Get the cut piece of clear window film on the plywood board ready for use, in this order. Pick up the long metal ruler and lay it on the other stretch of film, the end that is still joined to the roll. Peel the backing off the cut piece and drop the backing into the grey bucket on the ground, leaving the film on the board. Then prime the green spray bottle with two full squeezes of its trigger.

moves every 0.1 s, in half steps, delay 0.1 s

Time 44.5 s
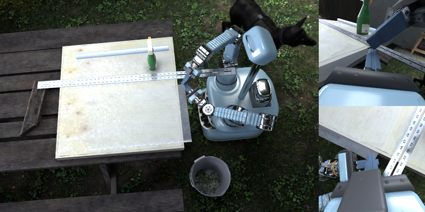C567 R516901453451577459436500577000e598889528 L515909459436501577577500564000e629900390

L505534504
L506544505
L508540507
L506528505
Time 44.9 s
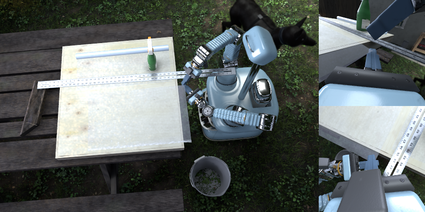C567 R516901453451577459436500577000e598889528 L516916459436501577577500564000e628900390

L503514503
hold
hold
hold
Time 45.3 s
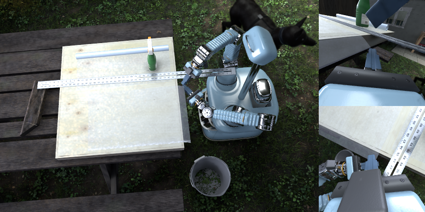C567 R516901453451577459436500577000e598889528 L517920460436501577577500564000e628900390

hold
R500496500 L498496493
R498494496 L492494485
R498492493 L490484481
R497492495 L493470483
R500494497 L498458490
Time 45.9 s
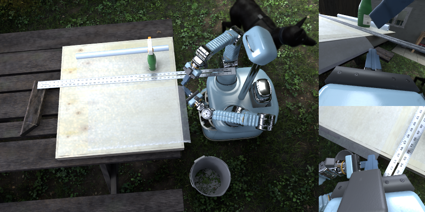C567 R516900452451577459436500577000e598889525 L515918456437501577577500563000e627900391

L503454500
L505458504
L506468505
L503480503
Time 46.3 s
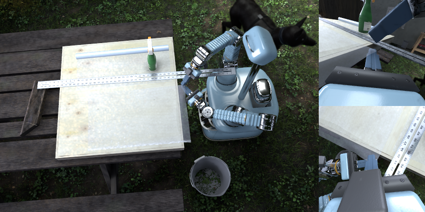C567 R516900452451577459436500577000e598889525 L515911456437501577577500563000e629900390

hold
hold
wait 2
R502500504 L505498504
R503502505 L508498507
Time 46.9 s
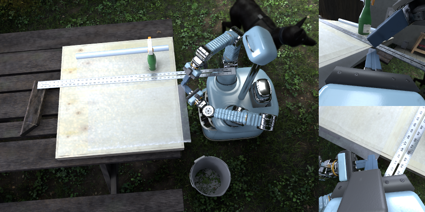C567 R516900452451577459436500577000e598889525 L515909456436501577577500564000e629900390

R505504507
R505508507
R503516505
R500526503
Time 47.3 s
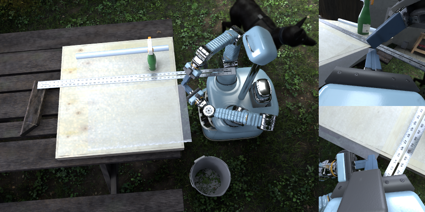C567 R516902453451577459436500577000e598889528 L516909457436501577577500564000e630900390

R502530501 L502494501
R503534500e508500507 L503484503
R505528494 L503472503
R506524487 L503464500
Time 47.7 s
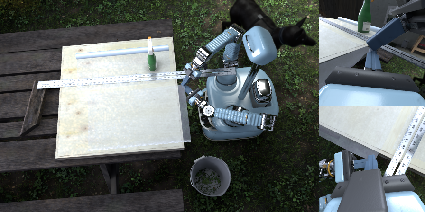C567 R516905453449575458436500577000e599888530 L516911457436503577577500564000e630900390

R507522480 L502462501
R510524477 L500462506
R512526474
R515528468
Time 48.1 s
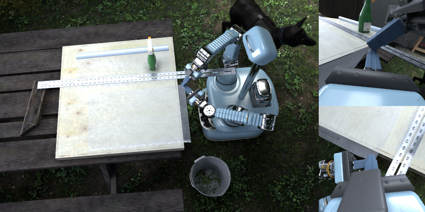C567 R516903452448575458437499578000e600889528 L516910455436504577577499564000e631900391

R514530465
R517530465
R516532469
hold
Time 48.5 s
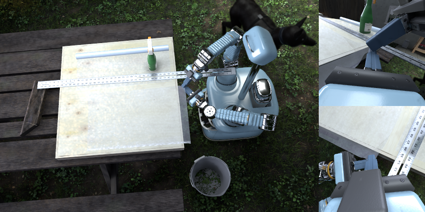C567 R516903450447575460438498578000e600889525 L516909454435503576576499565000e631901390

R514532475
L500470524
hold
R511530481
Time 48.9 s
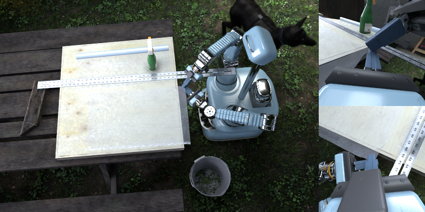C567 R517903449447575461438497578000e600889525 L516909454435502576576499565000e632901390

R510528488
R507524498
R502522507
R499514510
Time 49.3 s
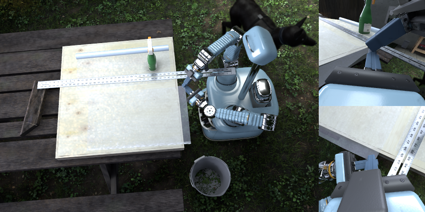C567 R517903450448575459437498578000e600889526 L516909455436502577577499564000e631901390

R499504510
R500498506
R499498502
R496500499
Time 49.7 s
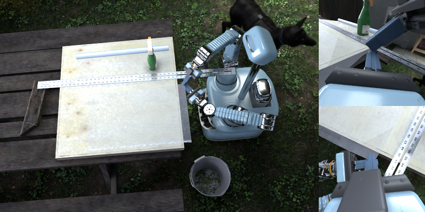C567 R516900452450576458436500577000e599889527 L516907457436501577577500564000e630900391

R494502498
R494504495
R492506493
hold
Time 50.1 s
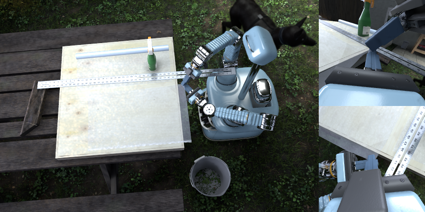C567 R515900451451576459436500577000e598889525 L515906456436501577577500564000e630900391

R494506498
hold
hold
hold
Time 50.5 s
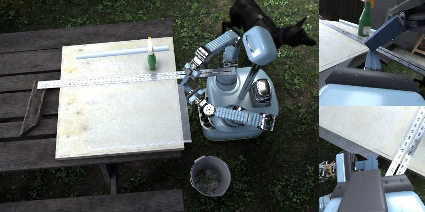C567 R515900451451577459436500577000e598889524 L515906456436501577577499564000e630900391

hold
R497504497
R501502496
R502502494
R502502494
R504502493
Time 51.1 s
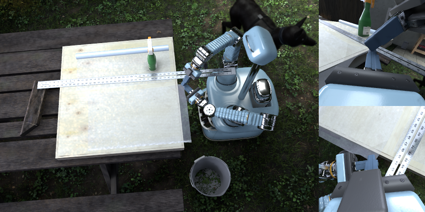C567 R516900451451577459436500577000e598889524 L516906456436501577577499564000e630900391

R504502493
R505502494
hold
R503502497
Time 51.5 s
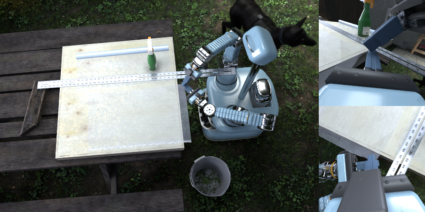C567 R516900450450576459436500577000e598889523 L516906456436500577577500564000e630900390

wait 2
R508504499 L506500505
R514508499 L513504506
R520510499 L519506506
R523510498 L522506505
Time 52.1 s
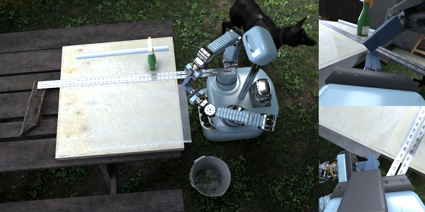C567 R518900450450576459436500577000e599889525 L518907457436500577577500564000e632901390

R521510500 L522504505
R518508500 L519504506
R513506500
R506504500
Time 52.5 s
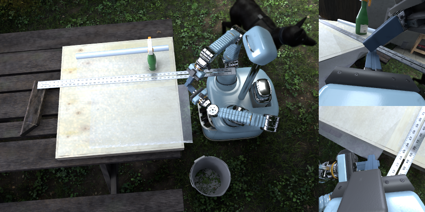C567 R521901450450576459436500577000e600888528 L521908457436500577577500564000e635903389

hold
hold
R501496498
R500488497
R500478497
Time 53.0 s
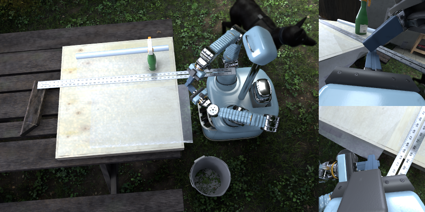C567 R521901450450576459436500577000e600888528 L521907457436500577577500564000e635903389

R500466500
R503458503
R508456507
R509466508
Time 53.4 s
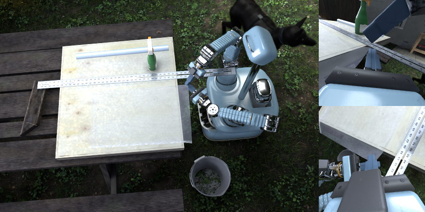C567 R521895450451577459436500577000e599889524 L521908457436500577577500564000e635902389

R508476507
hold
hold
hold
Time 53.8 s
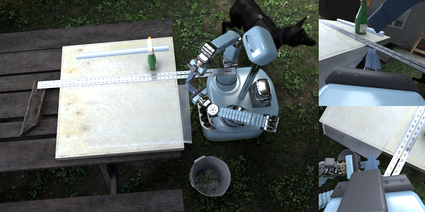C567 R522891451451577459436500577000e599889523 L521908457436501577577500564000e635902389

L506504502
L509512502
L516524503
L523532504
L534528503
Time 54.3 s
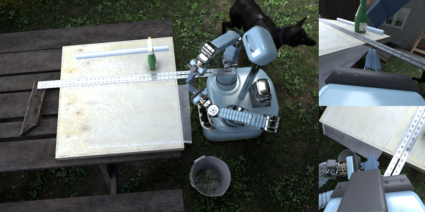C567 R522891451451577459436500577000e599889523 L523911457436501577577500564000e636903389

L541518504
L537508503
L524504502
R502496501 L513500503
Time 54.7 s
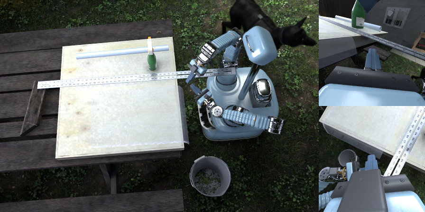C567 R522891451451577459436500577000e599889523 L530916458436500577577500564000e643907387

hold
hold
hold
hold
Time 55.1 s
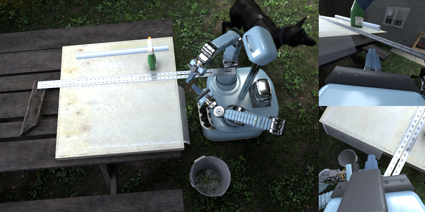C567 R522891451451577459436500577000e599889523 L531916458436501577577500564000e644908387

hold
L502498501
hold
hold
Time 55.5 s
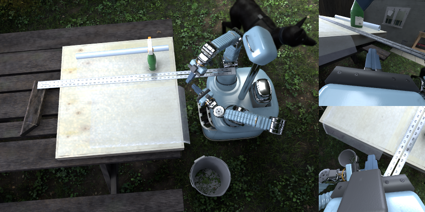C567 R522891451451577459436500577000e599889523 L531916458436501577577500564000e644908387

R502498501500498503500e507500498 L498504496500498500500
R502498504503496505510 L496510486500496500500
R503498505506492511507 L491522471500494500500
R502500507508488518511 L484534460500492500500
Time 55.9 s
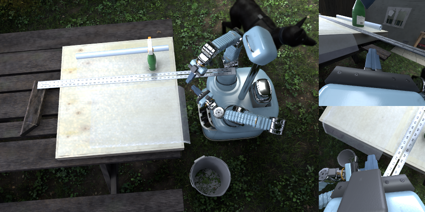C567 R522891451449575459434496575004e600889524 L530919455435500576576500565000e644908387

R502502507512484523500 L477540456499490502500
R502500510515480529512 L470536458500490500500
R504500511518476537500 L460522470
R505502512520474541507 L455506485
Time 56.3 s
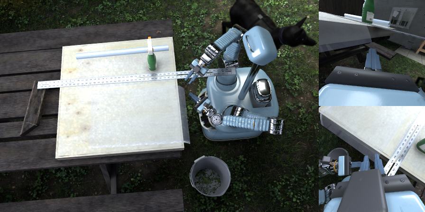C567 R523892453440568459427475564018e602889532 L524926446430500572572500570000e640906388

R505502512522472542500e486506572 L461490496497498500500
R505502510523472541507e471510573 L477478499
R506500508522472542500 L497466500
R506498508522472542507 L513460503
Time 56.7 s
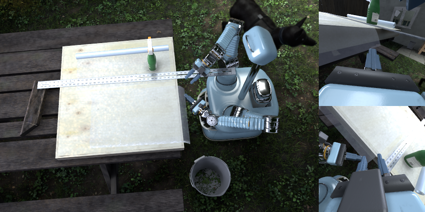C567 R523893454430555455429445543032e598890547 L519923446430501571571500570000e636903388

R506498508522470542500 L516454503
R505500510522470542507e479518555 L513452503
R508500509522472542500 L503452503
R508500509522472542508 L496452505
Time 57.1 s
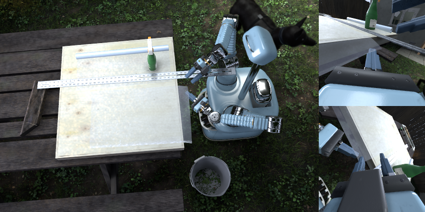C567 R524893456425541448443420519046e593894558 L521914446430501571571500570000e640905389

R509500505520470541500 L488454505
R508502507520472541505 L483458504
R509502508518476537500 L485466503
R509502508517478533504 L490474502
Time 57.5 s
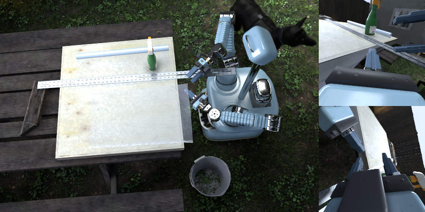C567 R526894457426529439464407499059e591897566 L518907447430501571571500570000e638904390

R506500505515482526500 L496484502
R505500504511486520500
R506500502508490515500
R506498502503494508500
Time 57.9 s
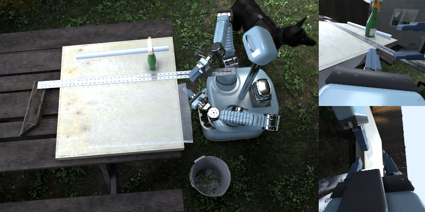C567 R527895458430522433482403487063e588901572 L517904447430501571571500570000e637903391

R503498503502496504500
hold
R500498500
hold
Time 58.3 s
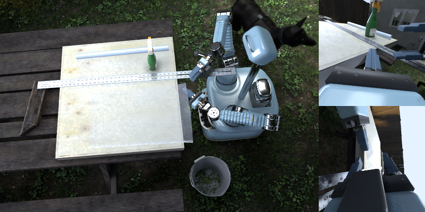C567 R527895458431521431485402485063e588902573 L517904447430501571571500570000e637903391

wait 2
R498496496
R491496489
R480498480
R474498475
